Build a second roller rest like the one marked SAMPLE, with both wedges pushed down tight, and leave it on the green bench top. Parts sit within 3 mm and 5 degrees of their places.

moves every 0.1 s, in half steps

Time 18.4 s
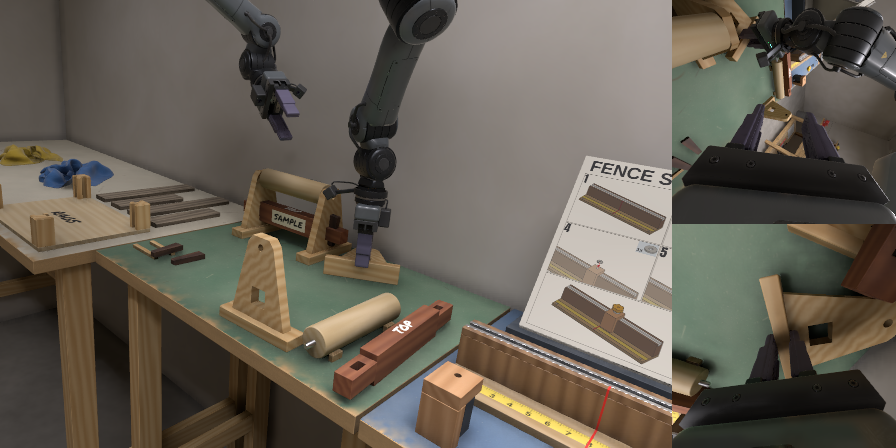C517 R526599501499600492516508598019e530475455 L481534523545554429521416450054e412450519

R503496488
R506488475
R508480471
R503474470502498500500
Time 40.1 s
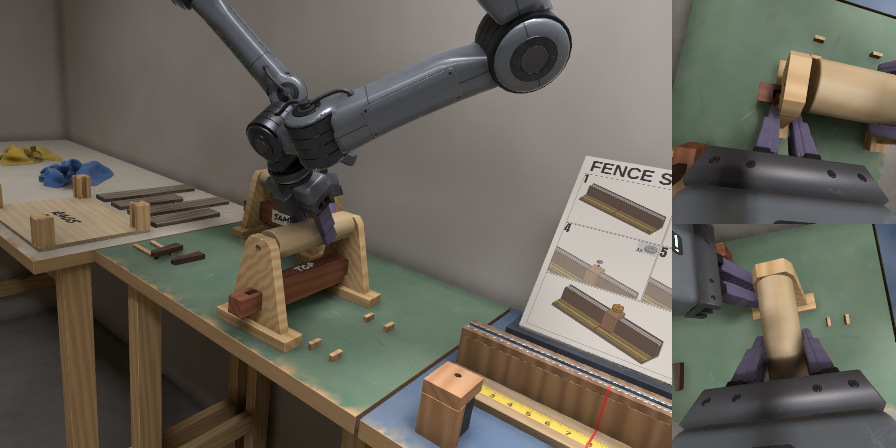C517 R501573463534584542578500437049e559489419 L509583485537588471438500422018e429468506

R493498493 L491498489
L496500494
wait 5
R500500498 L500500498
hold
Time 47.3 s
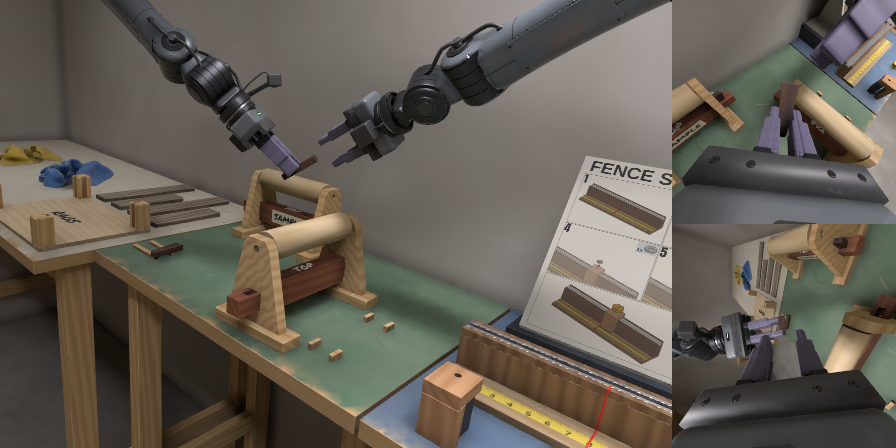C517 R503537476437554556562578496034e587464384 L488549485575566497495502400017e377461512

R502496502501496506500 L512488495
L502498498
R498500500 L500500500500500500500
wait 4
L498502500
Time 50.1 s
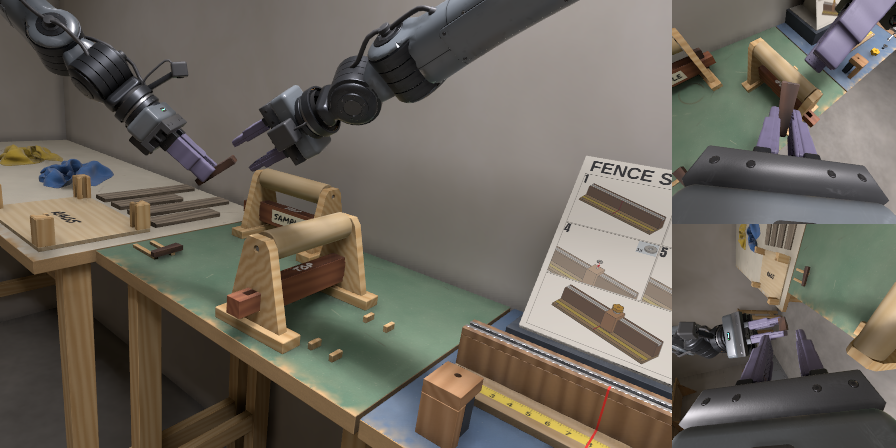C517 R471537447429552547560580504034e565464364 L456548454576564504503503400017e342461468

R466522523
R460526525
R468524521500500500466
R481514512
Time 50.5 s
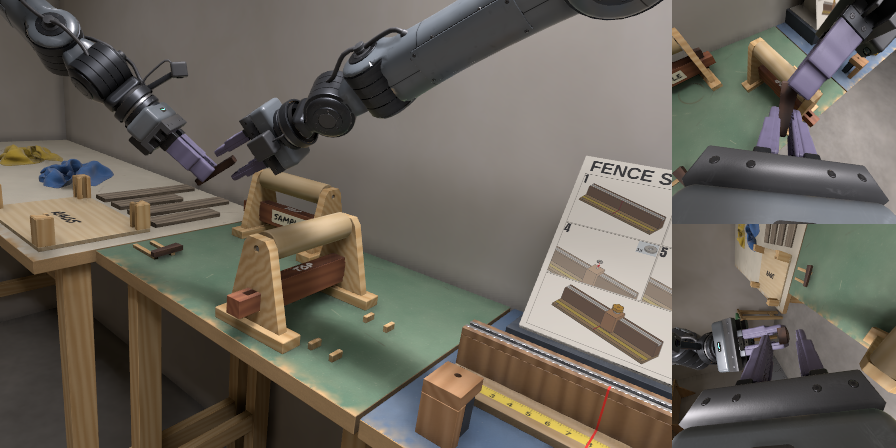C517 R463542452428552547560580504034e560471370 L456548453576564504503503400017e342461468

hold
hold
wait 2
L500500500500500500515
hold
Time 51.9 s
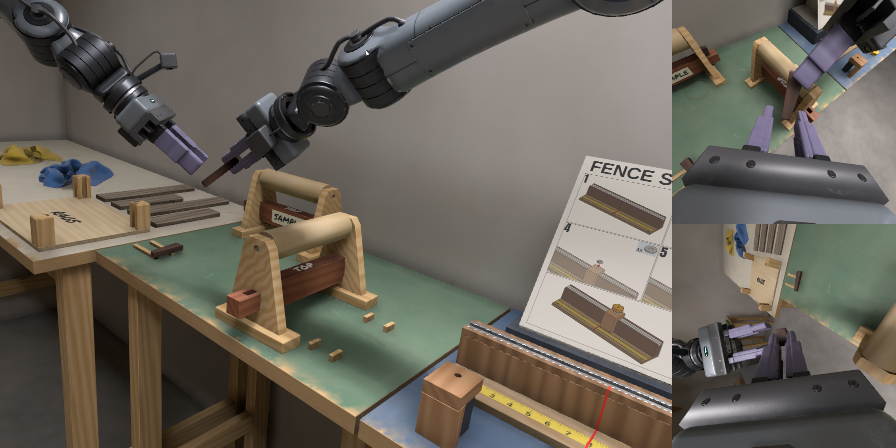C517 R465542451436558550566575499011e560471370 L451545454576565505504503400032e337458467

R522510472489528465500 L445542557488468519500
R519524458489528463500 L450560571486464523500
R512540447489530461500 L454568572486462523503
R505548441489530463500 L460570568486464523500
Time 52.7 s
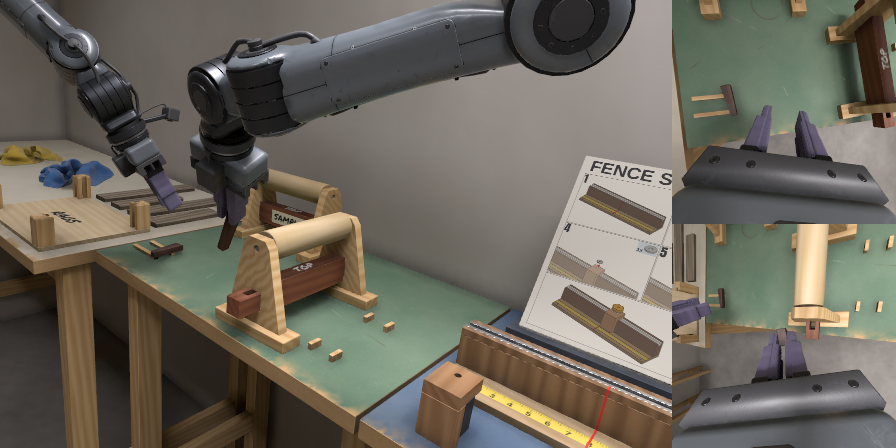C517 R469559430500586552585527456011e549485369 L432572483543587522555493417035e342461468

R516550481489524467500e426534623 L467556555490470519500
R524556494489528463500e413524638 L461566562488464521500
R525544508491524469500e425512605 L462568568486464523500
R519528512494516478500e449506557 L461566564486464523500
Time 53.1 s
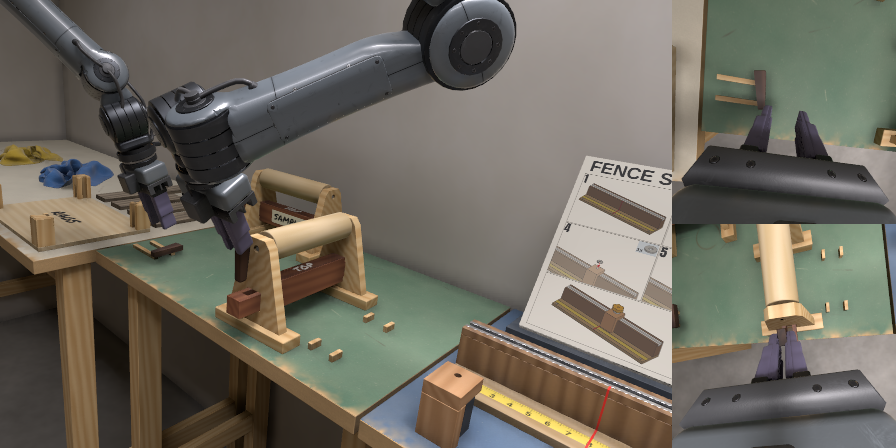C517 R474569429528586543580504440011e533490393 L423586497523595521576496435035e352467469

R513516509497510486500 L468554551490470519500
R504508506 L475540536493478513500
R500504504 L486522521497488506500
R500502502500500500500
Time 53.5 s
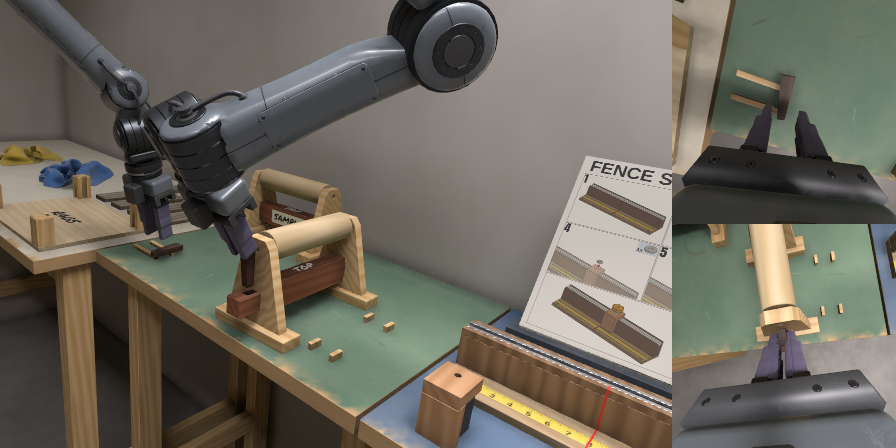C517 R475570430533585541578500437011e529491396 L419594503513597519584499446035e362472467

R500500500 L500500500500500502500
hold
hold
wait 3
R500500502 L500498502
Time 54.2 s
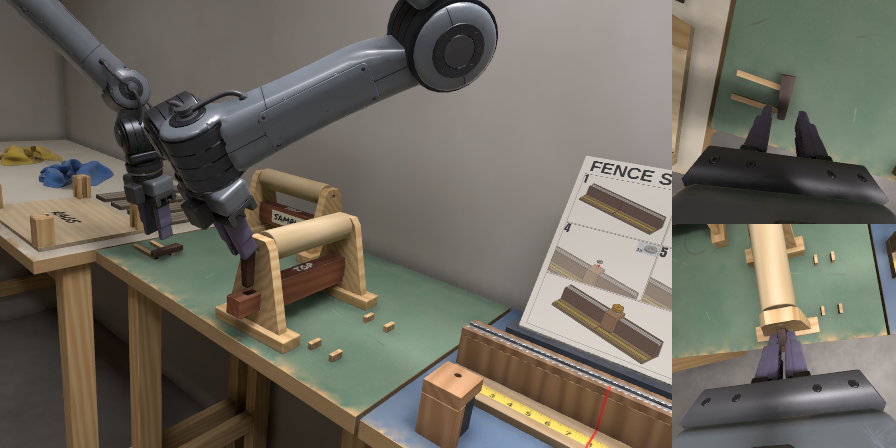C517 R475570430533585541578500437011e529491396 L419594503512598519584500446035e363472468

hold
hold
hold
R502508504 L502522504
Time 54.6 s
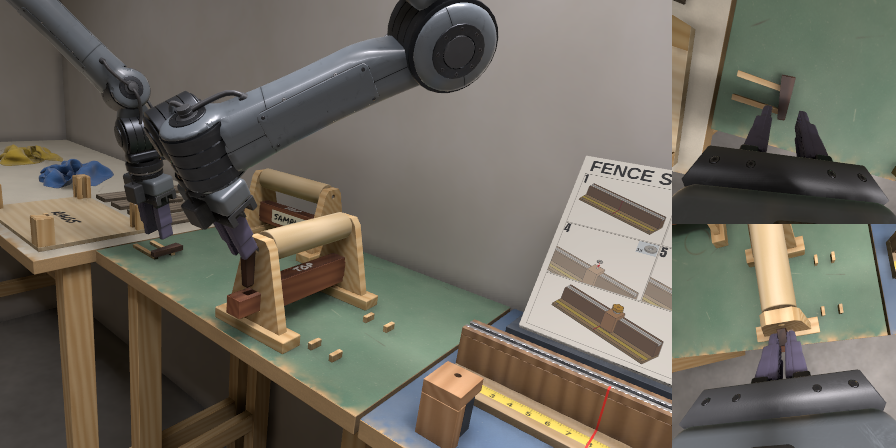C517 R475571430533585541578500437011e529491396 L419594504512598519584500446035e363472468

R503516508 L505542508
R504518504 L506548505
R502518502 L505540508502500500465
R500528502 L503522506
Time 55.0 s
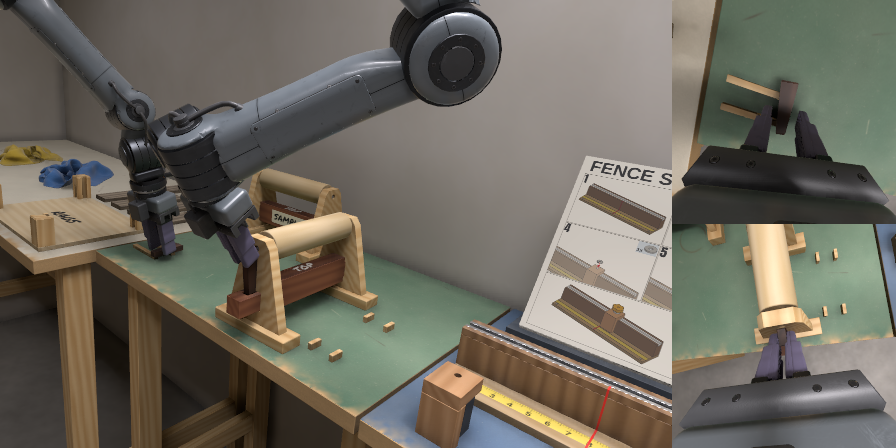C517 R476575431533585541578500437011e529495389 L420603505512597519584500446035e371478464

R500538502 L500508502500500500500
R500538502
R502534502502500500500
R502528500
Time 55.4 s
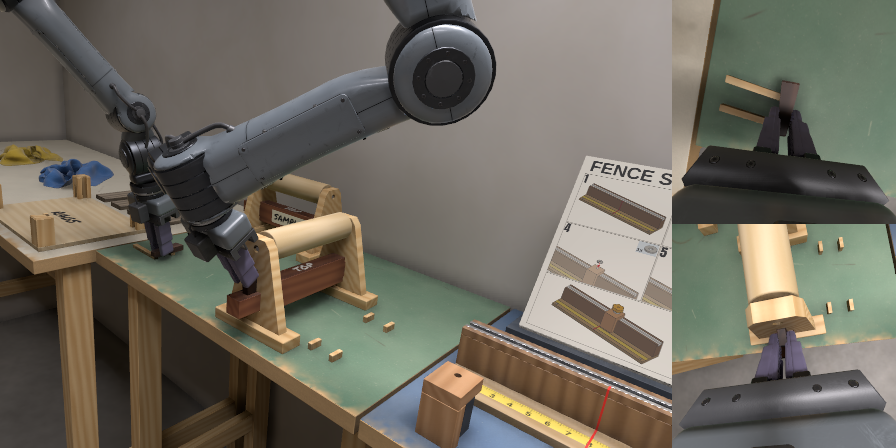C517 R476583431533585542578500437011e526499380 L420604506512597519584500446017e372479463

R500520500
R500518502
R500516502
R502514500
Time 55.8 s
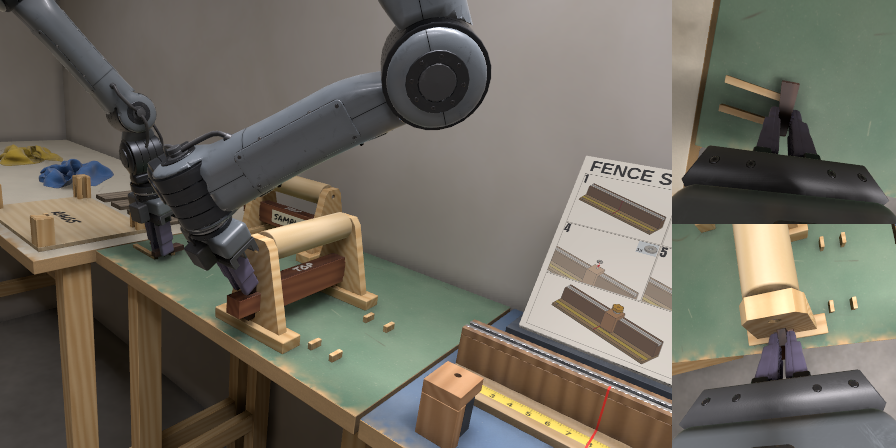C517 R476586431534584542578501437011e525500378 L420604506512597519584500446017e372479463

hold
hold
R502512500
R500504500
R500494500
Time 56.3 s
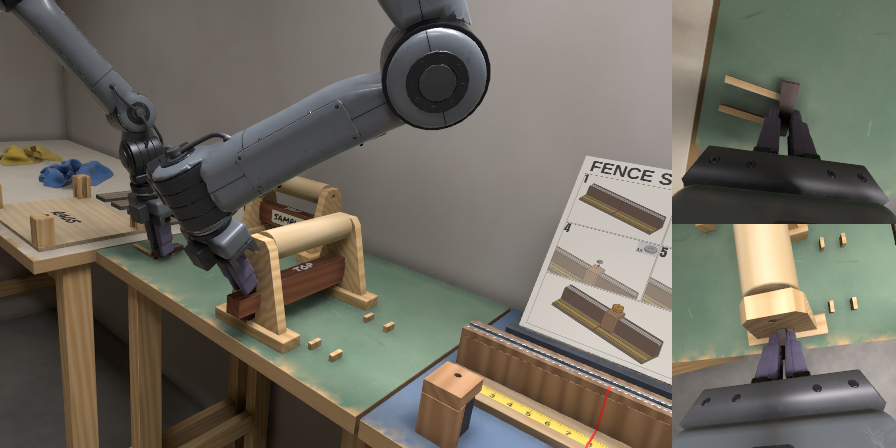C517 R476586431534584542578500437011e525500379 L420604506512597519584500446017e372479463

hold
R500494500
hold
hold
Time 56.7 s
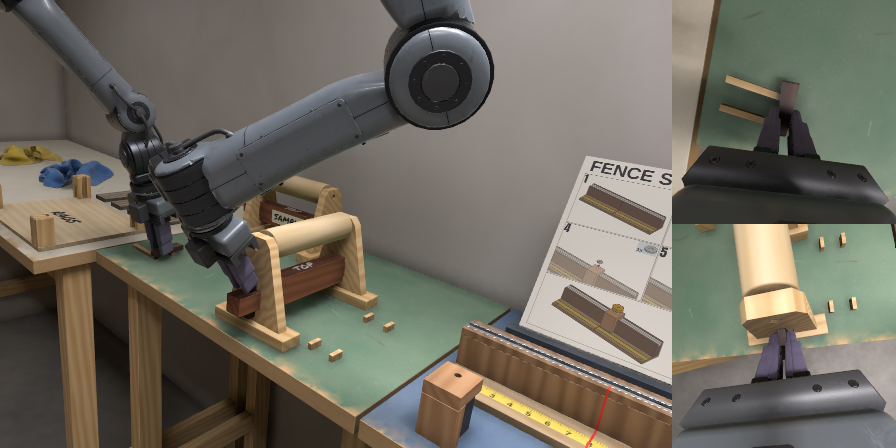C517 R476585431533585542578500437011e526500378 L420604506512597519584500446016e372479463

R500504500
R500510500502500498519
hold
R500506500
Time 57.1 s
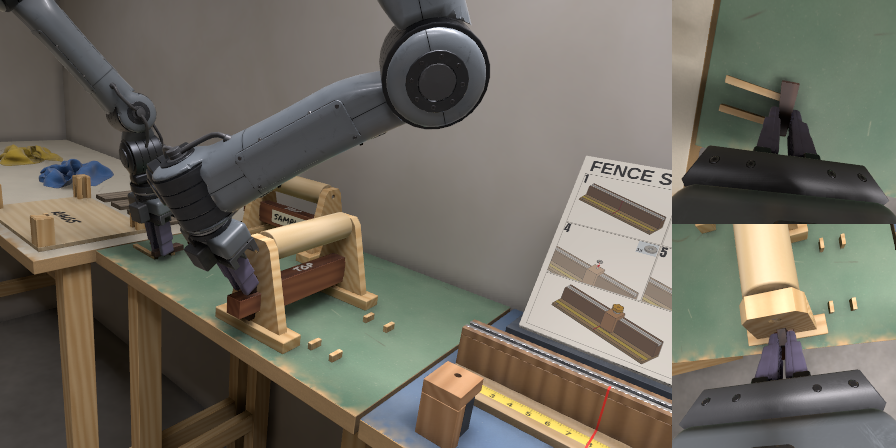C517 R476586431534584542578500437011e525500379 L420604506512597519584500446016e372479463

hold
hold
hold
R498496500 L500496500
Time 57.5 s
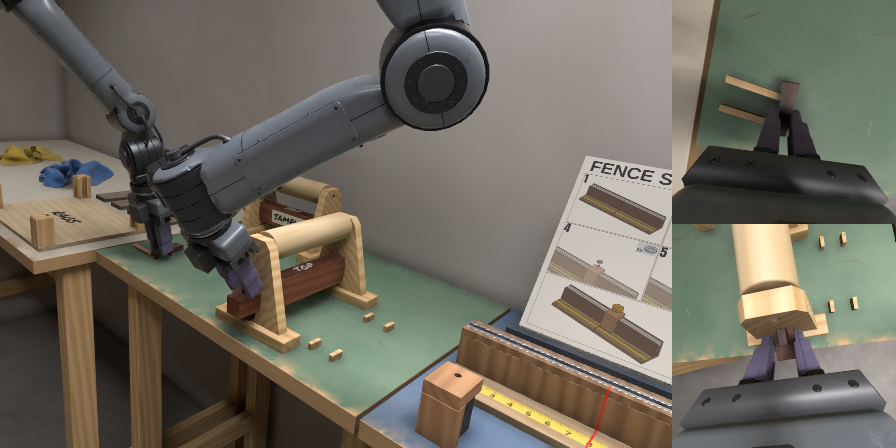C517 R476586431534584542578500437030e525500378 L420604506512597519584500446016e372479463

R491482493501496508500 L504476496500502498500
R485464485501492516500 L509454489502508496500
R485448483502486524500 L525442468505524492500
R487438487505480532500 L541440442509538487500
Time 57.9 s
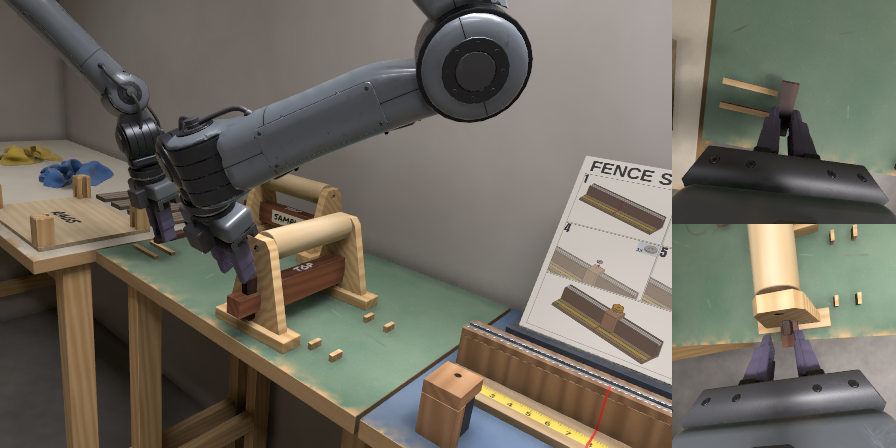C517 R473577429518587545582512444030e532497373 L424593501519596520577498436016e363473467

R497436494507478536500 L552444429511544483500
R506436501507478538504 L554450429510546481500
R513440507505478538500 L553450433512546481500
R515442507505476538500 L552450431512546481500
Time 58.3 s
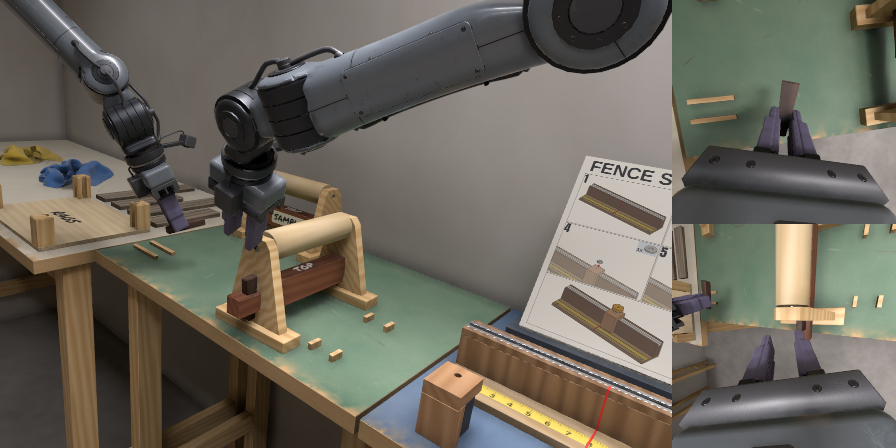C517 R474563429486585550583538459034e550484356 L436581485538590519550497413016e354467469

R514444505505476540500 L552452429510544481500
R516444503505476540500 L550454427511544483500
R518442504503476538500 L550452429511546483500e501480510
R519442506503476538500 L550452429510546481500e505480512
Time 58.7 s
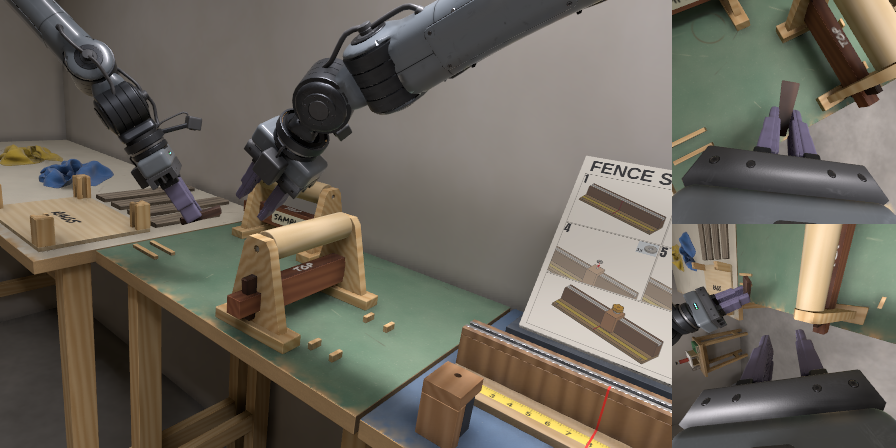C517 R478550430453575547575562475034e562467353 L447571469555583510517501401016e352463471

R517442507505478538500 L550450429510546481500
R516446503505480536500 L550452425511546483500
R514456503502482528500 L550452425513546483500e500504498
R510468503502486520500 L548450428512546481500
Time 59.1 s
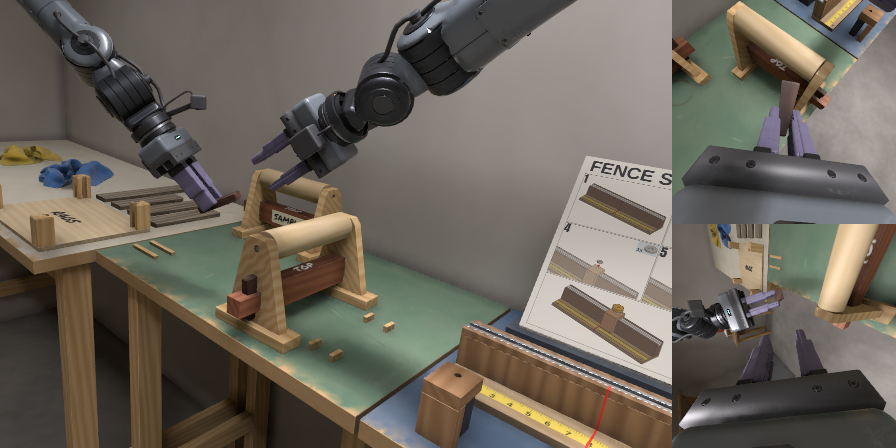C517 R481540431433561541562577486034e567457351 L457561455566575497486509401016e353461472

R504484500501494512500 L544452426510544481500
R502494502 L544454432511542483500
L537462443509536487500
L525472460505526492500
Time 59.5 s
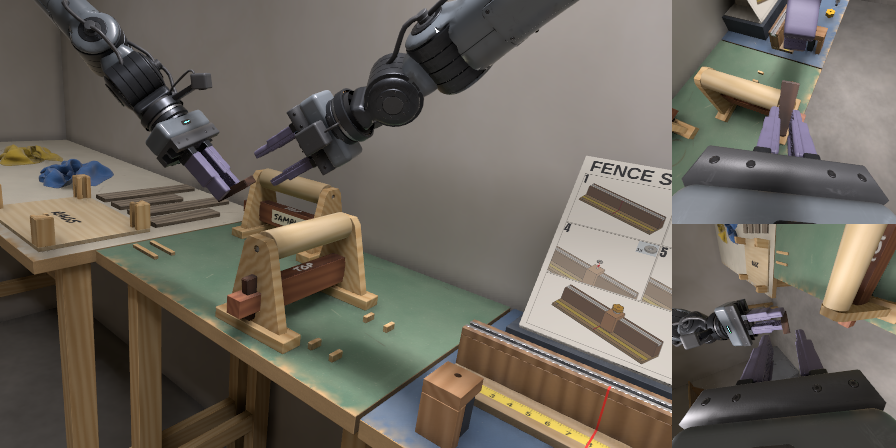C517 R481538431428557540558581488034e568456351 L467550439571567480456521413016e359459474

L512486477501514494500
hold
L500500500500500500500
hold
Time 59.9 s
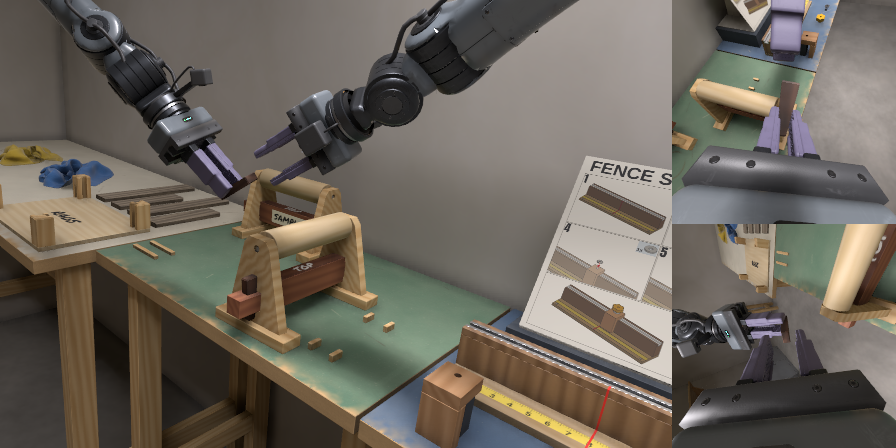C517 R481538431429558540558581488034e568456351 L468549437572566478453522414016e360459474

B501500501
B505500509
B513502524
B522503540
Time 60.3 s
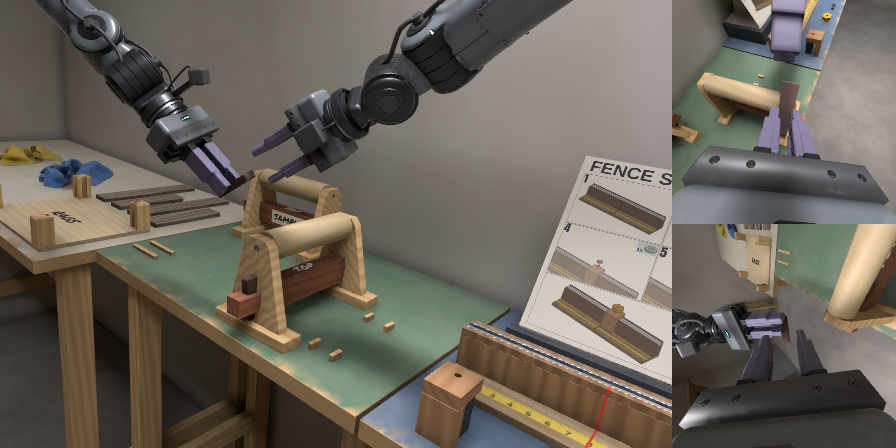C517 R479538437427558536559580491034e569456359 L465549443573566481458522412016e357459474

B530504553
B534505562
B536506565
B535506564
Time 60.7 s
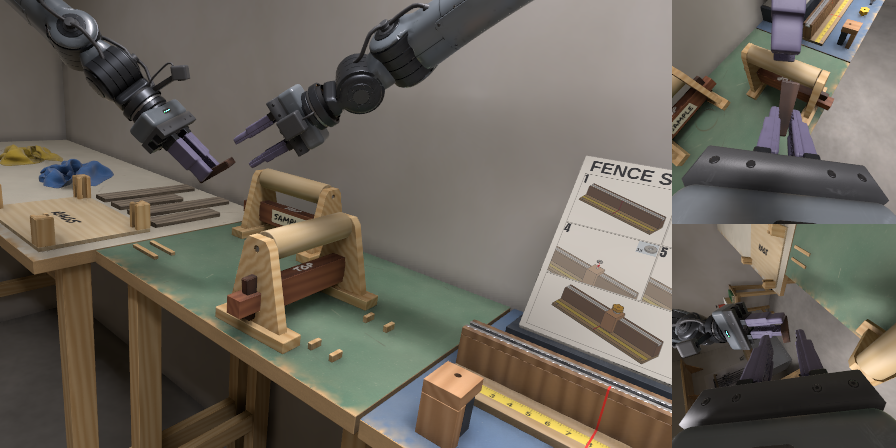C517 R467538461421557522559581502034e570456399 L452549464575566496475522406016e341459475

B531505557
B525504546
B517502532
B508501516
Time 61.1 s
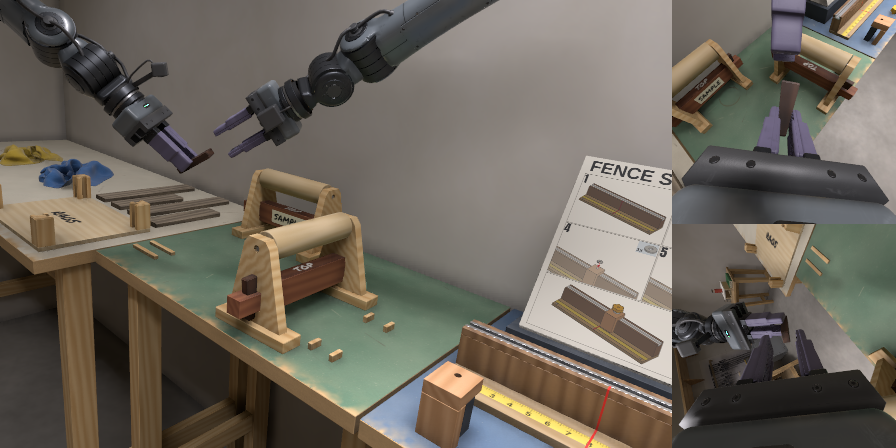C517 R456538475419557512559581509034e566456431 L442549476575566505487522403016e328459472

hold
hold
hold
hold
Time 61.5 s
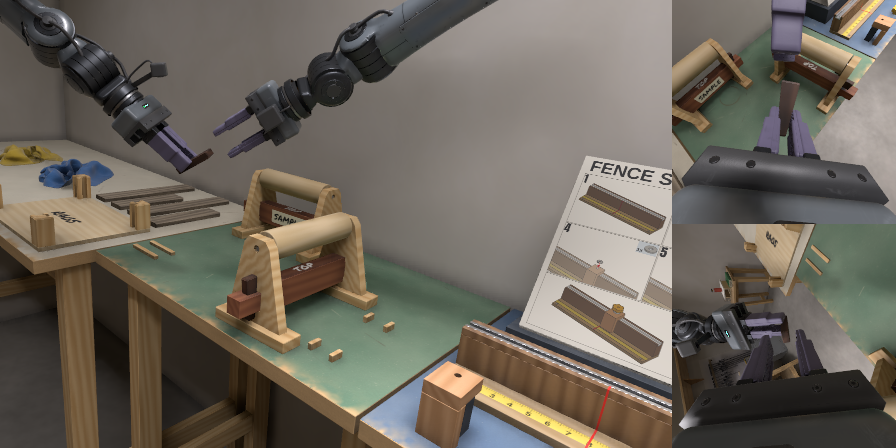C517 R456538475419558511559580510034e565456432 L441549476575566505487522403016e327459472

R482514504
R464528505
R456530506502500500500
R464526505502500500466
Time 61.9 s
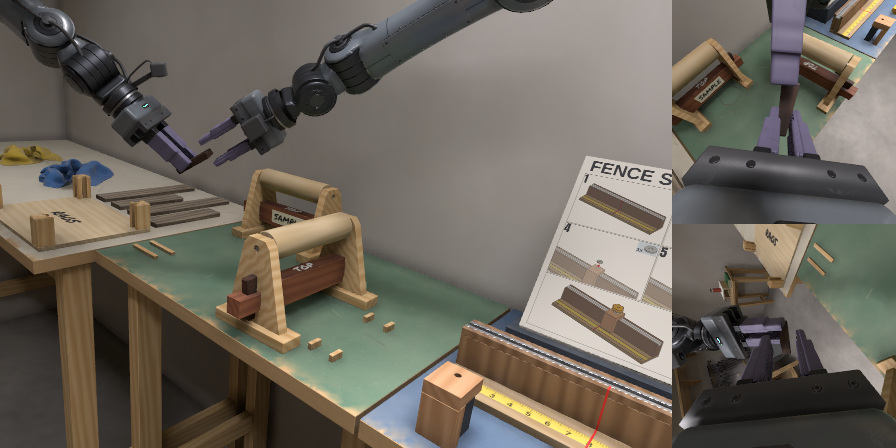C517 R450543476419557512558580510034e562463434 L441549476575566505487522403016e327459472

R480516504
hold
hold
hold
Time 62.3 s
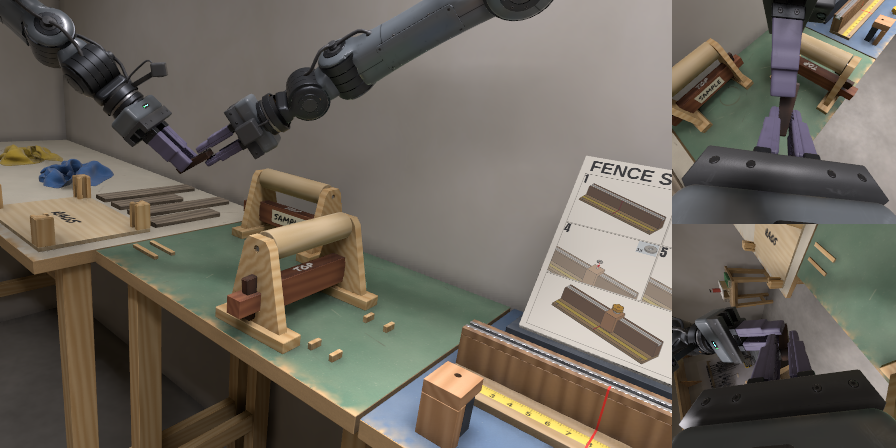C517 R447545477419557512558580510012e560466435 L441549476575566505487522403016e327459472

hold
hold
hold
L500500500500500500516
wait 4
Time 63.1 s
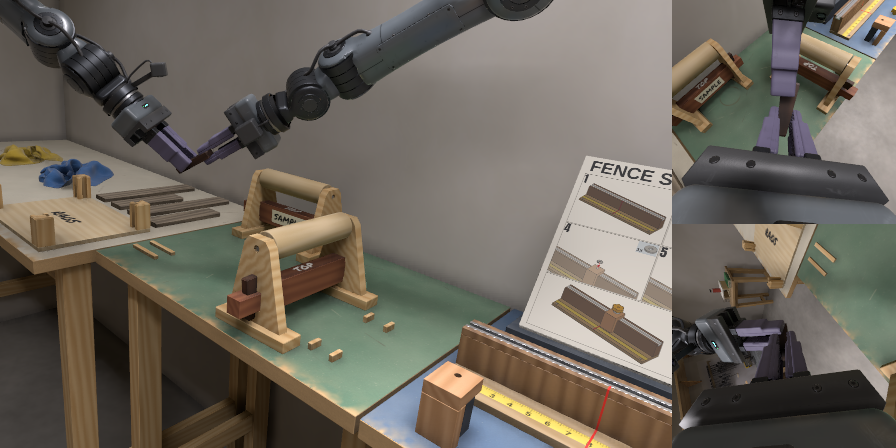C517 R447545477419557512558580510011e560466435 L441549476575566505487522403025e327459472

hold
R504500502498500498500 L496498500
R529504508493506491500 L482484500
R556508515487512483500 L462468497
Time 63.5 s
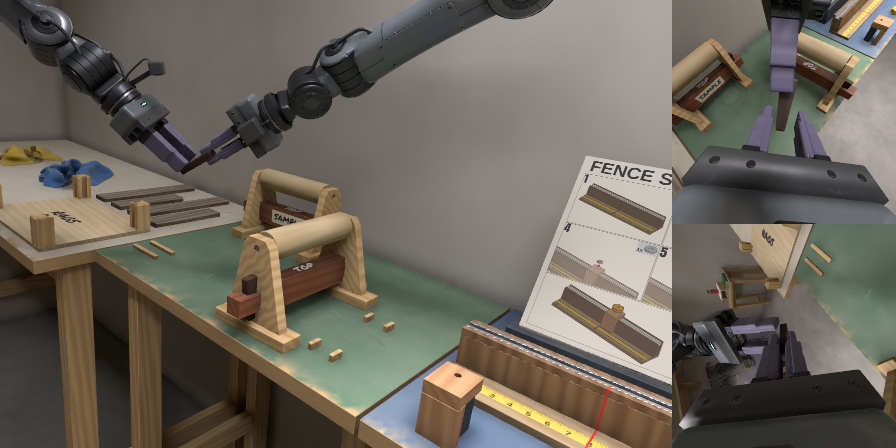C517 R448545477420559512560580509011e561464435 L440549476575566505487522403032e325458472

R582512521482518477500 L438458497
R601514526478520472500 L419456495
R609516525475522468500 L411460494
R609514527475522468500 L409466494e418464437
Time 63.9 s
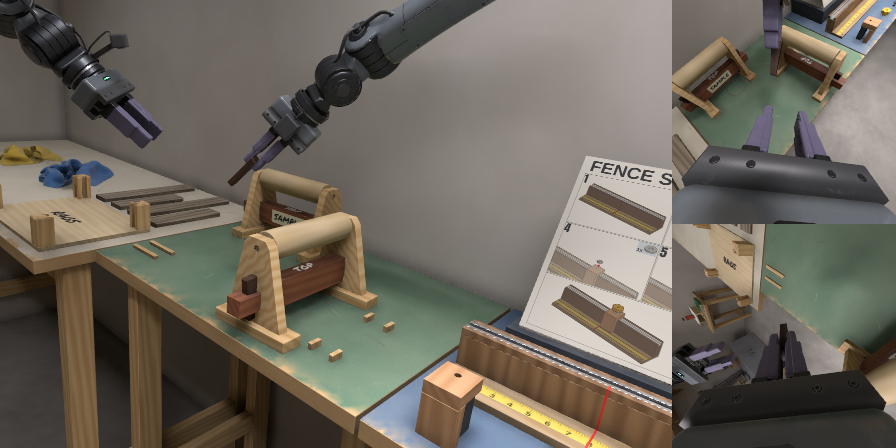C517 R468548482434574512574567488011e565455434 L425539475575566505488522403032e310448464

R609514527475522468500 L409470494e421470426
R609514525473522468500 L411472496e434462431
R611514525473522468500 L427476496e451466444
R609514525475522468500 L450484496e466482455
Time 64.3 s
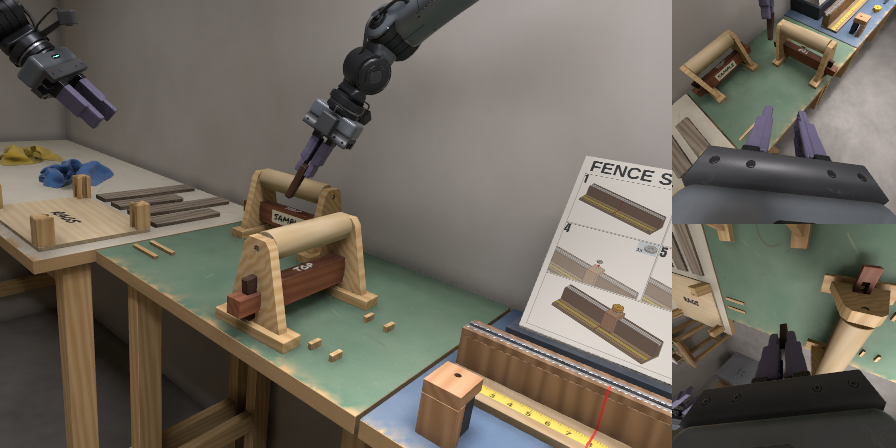C517 R495551488459591504583540461011e566450436 L404532474575566505488522403032e295440449

R608516521475522466500 L476492498e482494473
R602520517475522468500
R591532510477520470500 L500500500
R576546500480518472500
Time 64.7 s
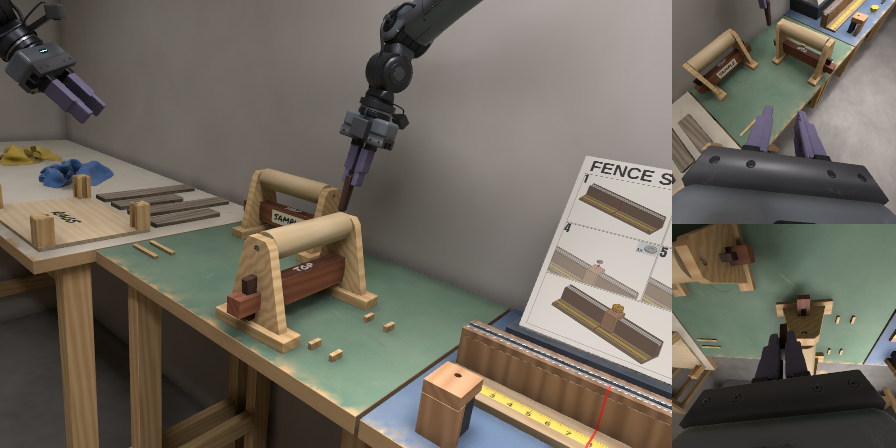C517 R518556492481598492581511442011e564453442 L401531474575566505487522403032e293440446

R535558483486512481500
R498564472493506493500
R481558469
R482542475
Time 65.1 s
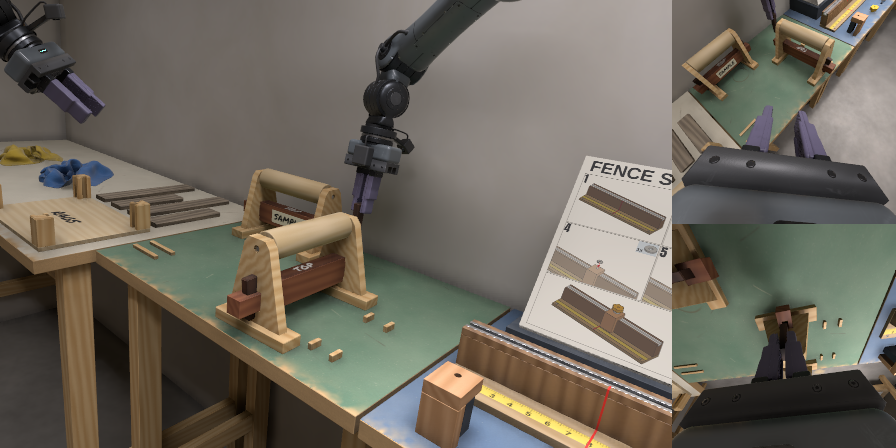C517 R521567488489598486578500437011e560459444 L401531473575566505487522403032e293439446

R489524487
R494512495
hold
hold
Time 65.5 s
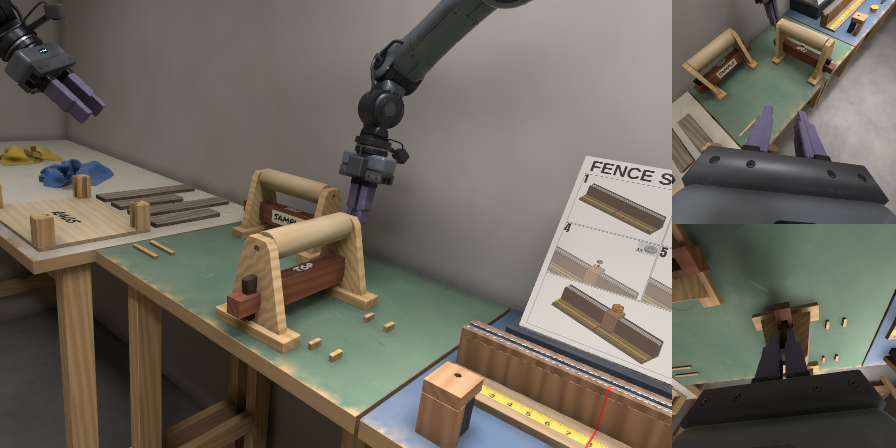C517 R519572485489598487578501437011e559461444 L401531473575566505487522403032e293439446

hold
R498508496498500500500
R495516492
R496520494
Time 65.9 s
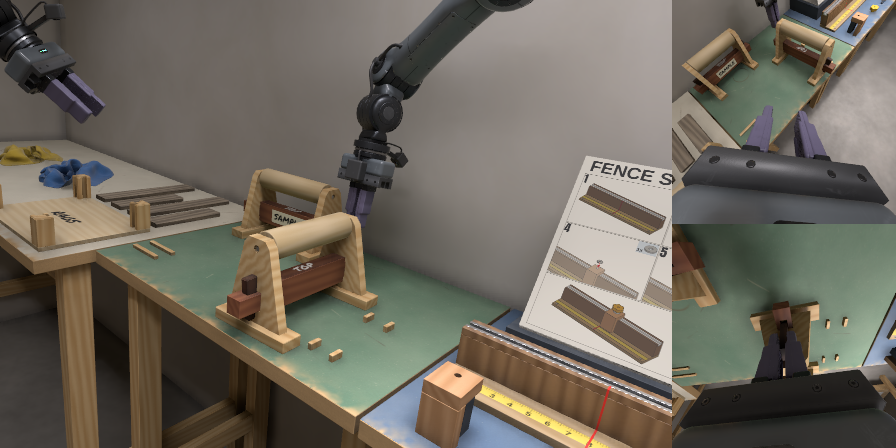C517 R519574485488598486578500437011e558462444 L401531473575566505487522403032e293439446

R498522498
R500528498
R498536496
R498540498
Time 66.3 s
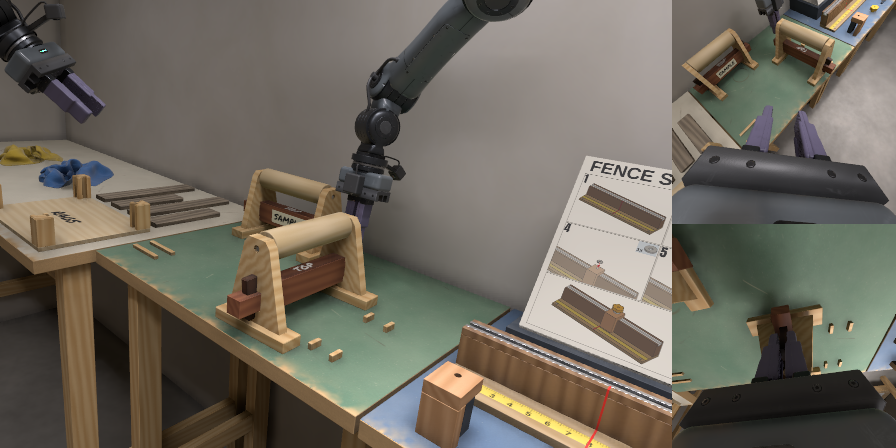C517 R518581484488598486578500437011e556466445 L401531473575566505487522403032e293439446

R500536500
R500528498
R500520498
R498518498
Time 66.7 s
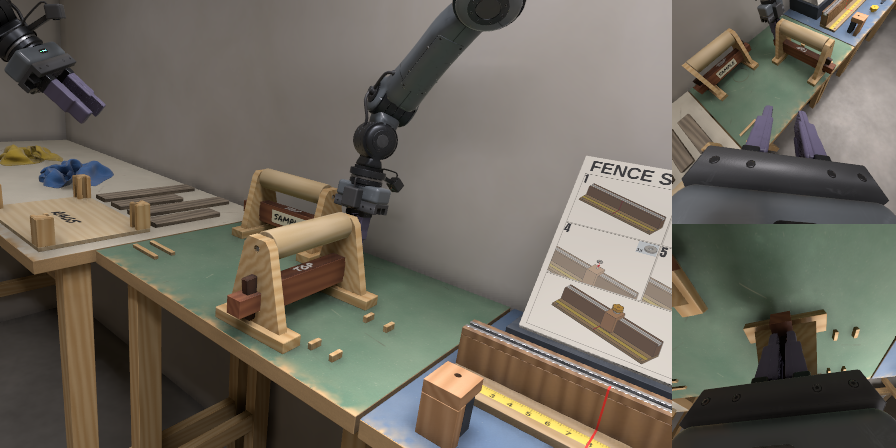C517 R518587484489598486578500437011e554469445 L401531473575566505487522403032e293439446

R498518498
R500518498
hold
L498500500
R500514498
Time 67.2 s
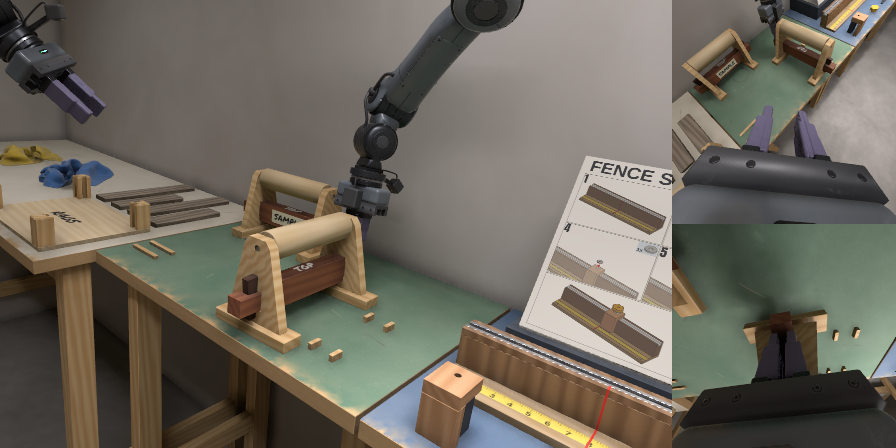C517 R518587484488598485578500437011e553470446 L401531474575566505487522403032e293440446

R500506498
R500498498
R500496500
R500496500
hold
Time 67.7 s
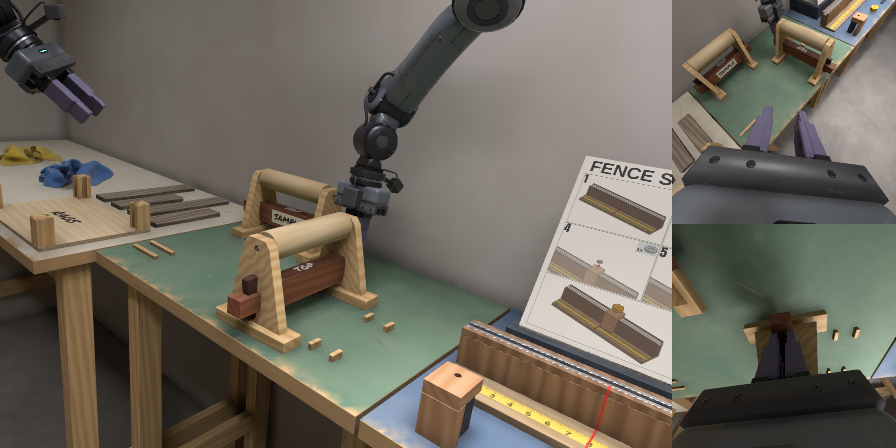C517 R518587484489598486578500437011e553469446 L401531474575566505487522403032e293440446

hold
hold
hold
R500496500
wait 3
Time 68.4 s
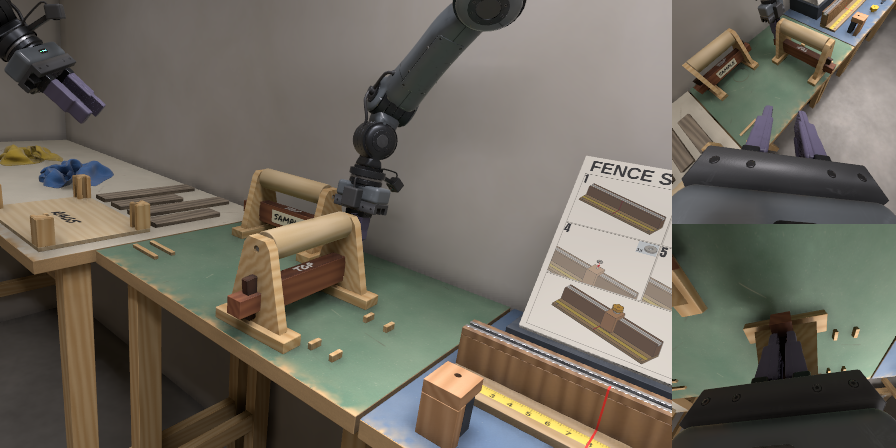C517 R518586484489598486578500437011e554469445 L401531474575566505487522403032e293439446

R500506500
R500512500500500500519
R498510498
hold
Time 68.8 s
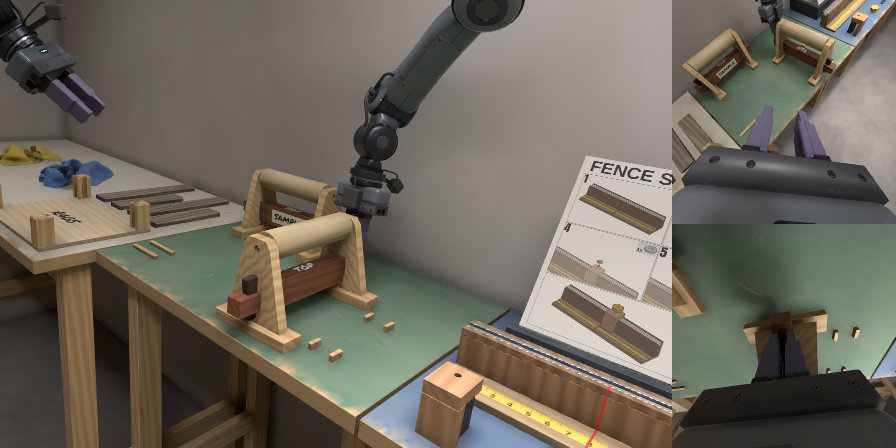C517 R518587484488598485578500437011e553469446 L401531474575566505487522403032e293439446

hold
hold
hold
R502498502 L500500500
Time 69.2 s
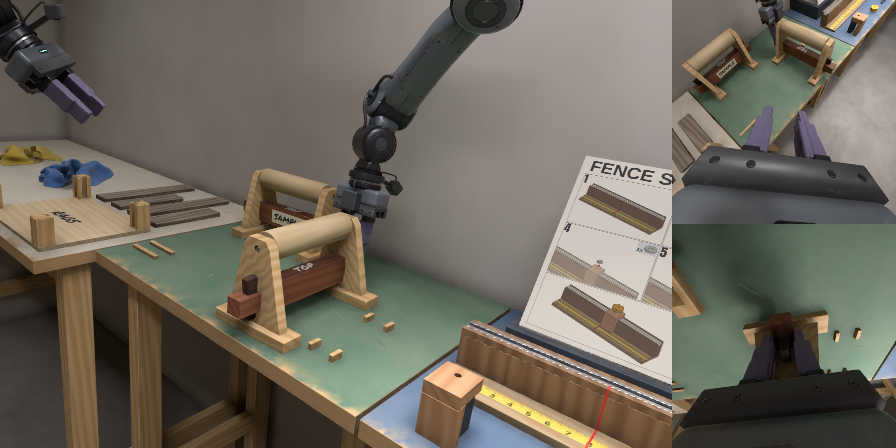C517 R518588484489598486578500437030e553470446 L401531474575566505487522403032e293440446

R504480504e508482503
R507456507
R509432511
R507418507
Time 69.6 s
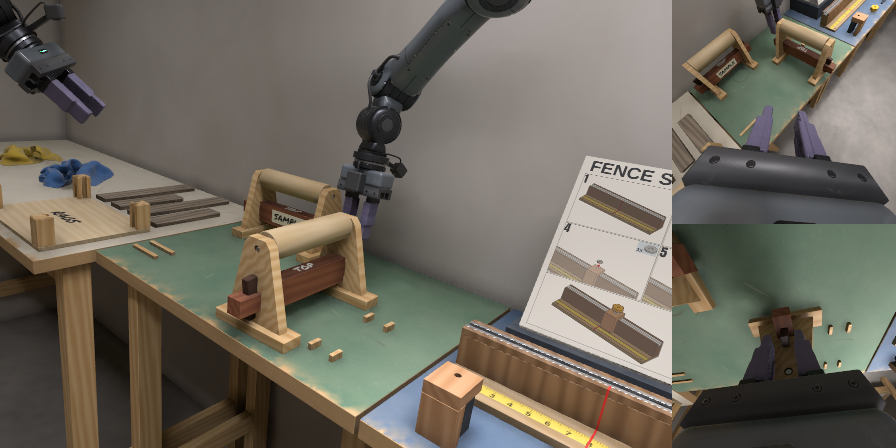C517 R519577485489598486578500437030e556464445 L401531474575566505487522403032e293439446

R502412504
R500410500
R498412498
R498416498
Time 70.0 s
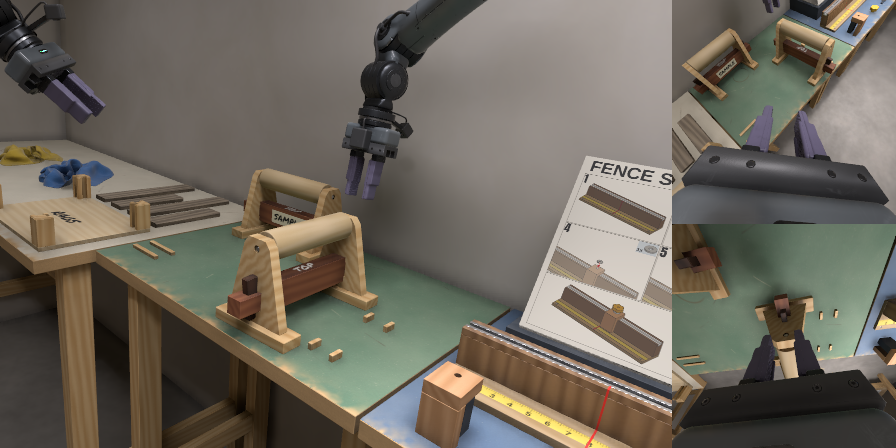C517 R519557485489598486578500437030e563454442 L401531474575566505487522403032e293439446

R498434496
R498454498
R498476498
hold
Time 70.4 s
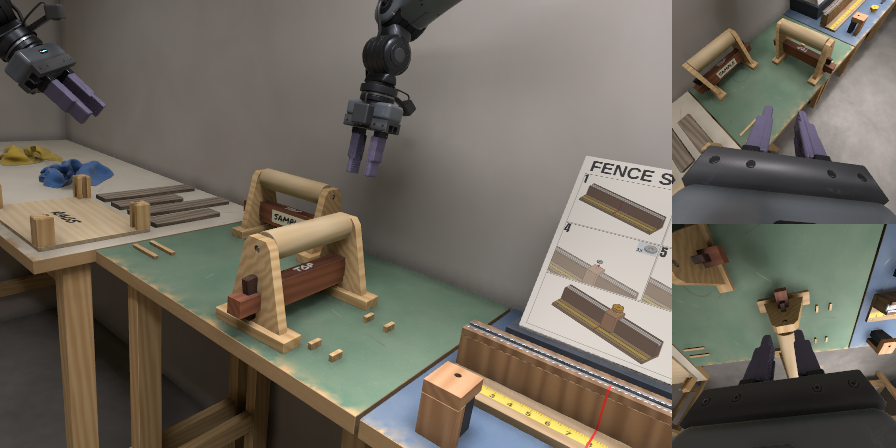C517 R519548485489598486578500437030e565449441 L401531474575566505487522403032e293439446

hold
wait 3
R500502500
hold
hold
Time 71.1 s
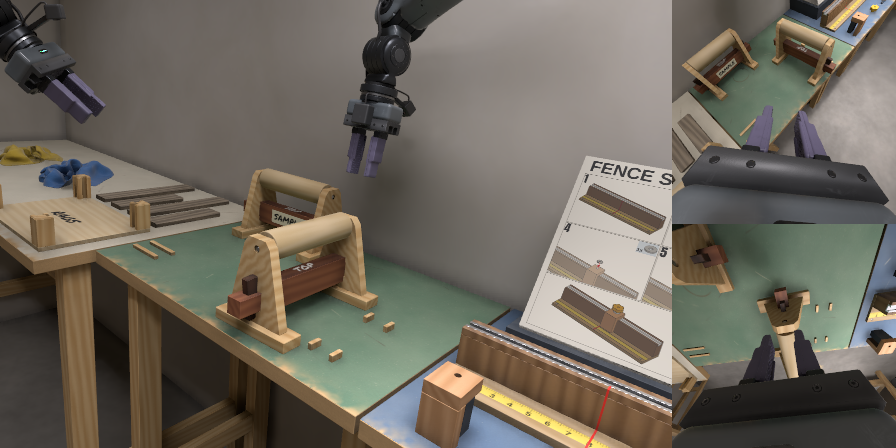C517 R519548485489598486578500437030e565449441 L401531474575566505487522403032e293439446

hold
hold
hold
hold
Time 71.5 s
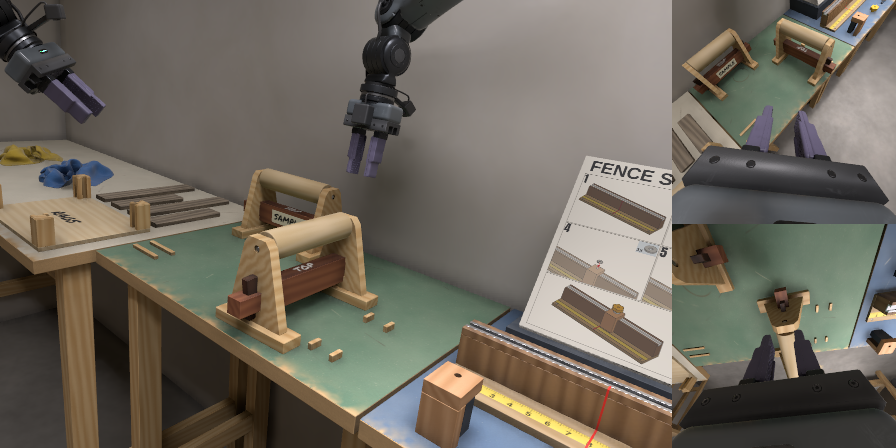C517 R519548485489598486578500437030e565449441 L401531474575566505487522403032e293439446

hold
hold
hold
hold
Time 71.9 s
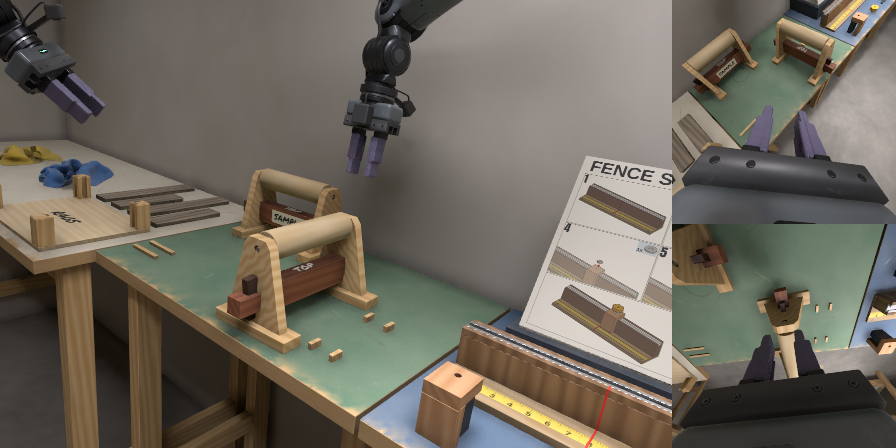C517 R519548485489598486578500437030e565449441 L401531474575566505487522403032e293439446

done
